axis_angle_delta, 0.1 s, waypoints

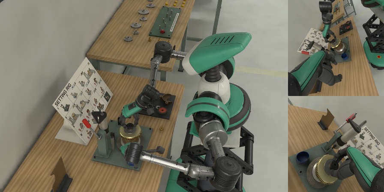R 430 177 159, 0 0 -100, 91 42 0, 30, tips 15 23 126, 24 68 126, 6 69 127, -10 40 66, -21 39 60. L 327 431 231, 0 0 -100, -42 91 0, 22, tips 15 -21 124, 15 -72 125, 6 -43 74, -10 -40 66, -21 -39 60. Base. Camera 88 1183 1321, 19 -71 -67, -96 -27 1

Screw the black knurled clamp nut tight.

right position: 0.0 -0.1 -0.1; rotation: -0.45 0.87 -0.20 0.1; gripper: 1.2; thumb: 0.5 4.0 -1.7; index: -0.3 -1.8 -0.7; middle: -0.1 -2.1 -1.1; ring: 0.0 0.0 -0.5; little: 0.1 0.1 -0.5
left position: 0.0 -0.1 0.0; gripper: 2.2; thumb: 0.0 0.0 0.0; index: 0.0 0.0 0.0; middle: 0.0 0.0 0.0; ring: 0.0 -0.1 0.0; little: 0.0 0.0 0.0
base: 0.0 0.0 0.0
